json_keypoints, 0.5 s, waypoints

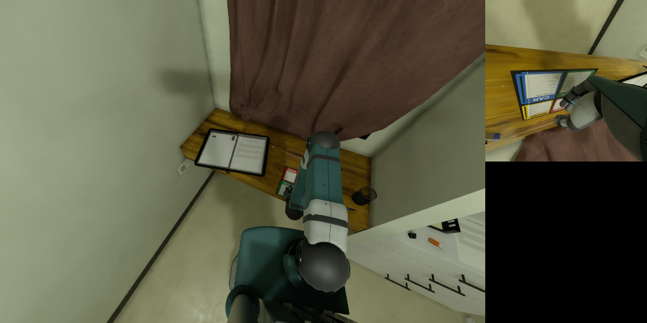R 467 -73 858, 80 -57 -18, 29 64 -71, 19, tips 15 30 124, 21 64 126, 4 65 126. Base. Camera 11 183 1734, 56 8 -82, 14 -99 0
{"arm": {"points": [370.4, -4.2, 879.6, 460.9, -85.0, 872.2, 472.4, -60.2, 844.3], "thumb": [15.2, 30.3, 124.2], "index": [21.2, 64.2, 125.6], "middle": [4.3, 64.5, 125.6]}, "base": [0.0, 0.0, 0.000]}

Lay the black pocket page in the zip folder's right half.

{"arm": {"points": [272.7, -18.1, 836.3, 384.6, -60.0, 859.1, 389.4, -48.9, 821.2], "thumb": [15.4, 30.0, 124.2], "index": [21.2, 64.2, 125.0], "middle": [4.4, 64.2, 125.4]}}
